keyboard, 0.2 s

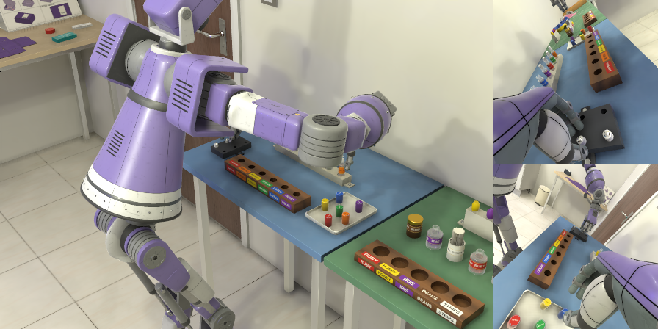R 226 875 1475, 0 100 0, -55 0 83, 26, tips 15 26 124, 23 67 125, 6 67 125, -10 40 66. L -101 1007 1892, 0 100 0, -85 0 52, 22, tips 15 -28 125, 24 -65 125, 6 -65 125, -10 -41 66. Base. Camera 1868, -2 51 86, 100 3 0

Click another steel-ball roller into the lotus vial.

R> x1 L> f4
